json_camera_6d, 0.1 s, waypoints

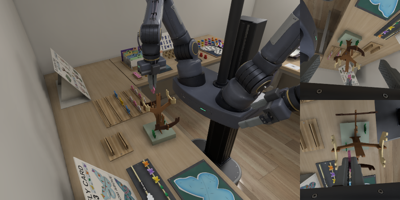R 11 -62 845, 4 81 59, 91 -27 31, 4. L 326 48 630, -49 36 79, -64 47 -61, 110. Base. Camera 731, -4 -81 -58
{"right": {"position": [0.011, -0.062, 0.845], "rotation": [-0.414, -0.523, 0.745, 0.909, -0.273, 0.314], "gripper": 0.004}, "left": {"position": [0.326, 0.048, 0.630], "rotation": [0.590, 0.808, 0.004, -0.639, 0.469, -0.610], "gripper": 0.110}, "base": [0.000, 0.000, 0.000]}

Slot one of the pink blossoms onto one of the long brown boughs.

{"right": {"position": [0.024, 0.019, 0.796], "rotation": [-0.410, -0.520, 0.749, 0.911, -0.265, 0.316], "gripper": 0.000}, "left": {"position": [0.326, 0.047, 0.630], "rotation": [0.590, 0.807, 0.003, -0.636, 0.467, -0.615], "gripper": 0.110}, "base": [0.000, 0.000, 0.000]}
